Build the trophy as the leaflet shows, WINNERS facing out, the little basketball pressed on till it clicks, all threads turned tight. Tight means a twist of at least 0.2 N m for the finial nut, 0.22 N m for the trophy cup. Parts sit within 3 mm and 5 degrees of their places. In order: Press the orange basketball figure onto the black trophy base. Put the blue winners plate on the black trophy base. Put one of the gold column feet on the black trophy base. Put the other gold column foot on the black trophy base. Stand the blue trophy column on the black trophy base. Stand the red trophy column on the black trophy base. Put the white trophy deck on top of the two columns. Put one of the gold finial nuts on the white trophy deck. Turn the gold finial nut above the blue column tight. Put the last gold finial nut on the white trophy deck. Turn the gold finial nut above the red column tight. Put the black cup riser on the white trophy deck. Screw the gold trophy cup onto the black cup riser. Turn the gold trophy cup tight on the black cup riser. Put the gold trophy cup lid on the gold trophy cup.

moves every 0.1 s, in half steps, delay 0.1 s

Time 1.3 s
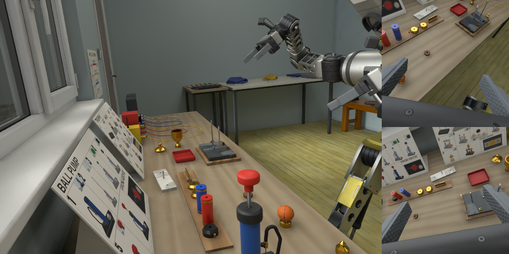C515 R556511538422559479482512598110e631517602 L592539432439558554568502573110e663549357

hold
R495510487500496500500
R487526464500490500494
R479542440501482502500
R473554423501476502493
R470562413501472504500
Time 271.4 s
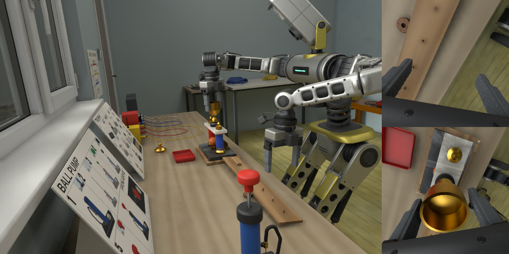C515 R519563558501600499573500568068e544515626 L563594458493600501591506541097e627521421

R500500500500392500500
R500500500500392500500
R500500500500392500500
R500500500500390500500
R500500500500390500500
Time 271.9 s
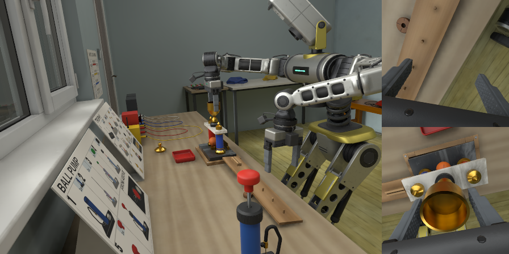C515 R519563558501600500471500596068e544517625 L563594458493600501591506541097e627521421

R500500500498392501500e501498502
R500500500498392501500
R500500500500392500500
R500502500500390500500
R500500500500390500500
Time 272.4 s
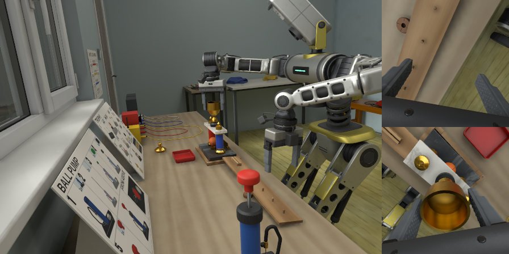C515 R519563558500600500407500536068e544518626 L563594458493600501591506541097e627521421

R500500500501392502500
R500500500501392502500
R500500500500392500500
R500500500500392500500
R500500500500390500500
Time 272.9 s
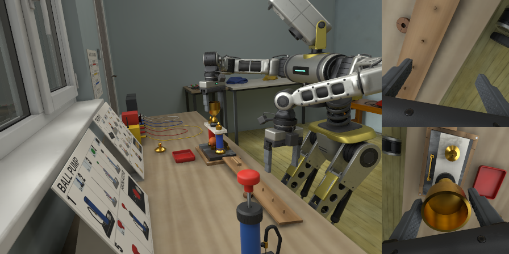C515 R519563558500600500427500432068e544519625 L563594458493600501591506541097e627521421

R500500500500390500500
R500500500500392500500
R500500500500392500500
R500500500500392500500e500498500
R500500500500392500500
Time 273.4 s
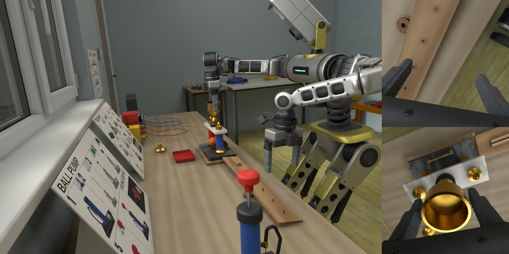C515 R519563558500600499520499402068e543521625 L563594458493600501591506541097e627521421

R500500500500390500500
R500502500500398500500
R500500500500436500500
hold
hold
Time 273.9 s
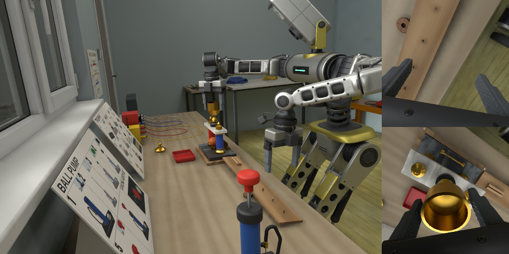C515 R519563558501600499584499445068e543522625 L563594458493600501591506541097e627520421

R500500500500500500460
R500500500500500500460
R500500500500500500460
R500500500500500500490
R500500500500508500490
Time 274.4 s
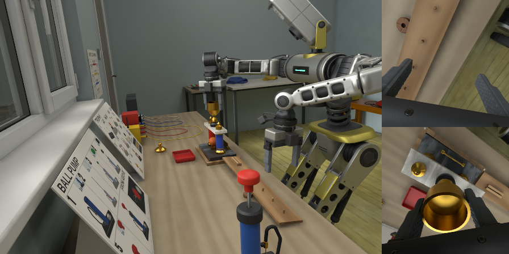C515 R520563558501600499584499445058e543522625 L563594458493600501591506541097e627520421

R500500500500546500490
R500500500500586500500
R500500500500604500500
R498500501500608500500
R498500501500610500500e501490502
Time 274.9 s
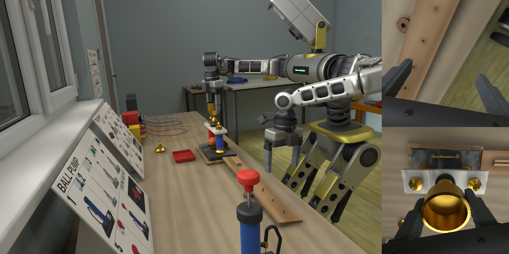C515 R520563558500600499536499407058e543521625 L563594458493600501591506541097e627520421

R498500501500610500500
R498500501500610500500
R499500503500610500500
R499500503499608498500
R499500503499608498500
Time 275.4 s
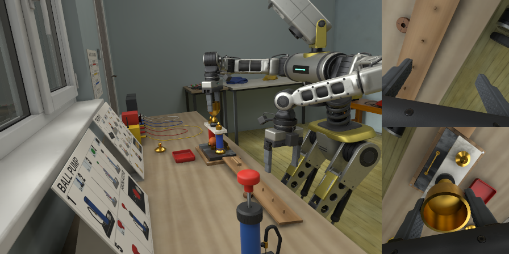C515 R519563558499600499439499421058e543520626 L563594458493600501591506541097e626520421

R499500503499610498500
R499500503499610498500e503488501
R501500502499610498500
R501500504501610497500
R501500504501610497500
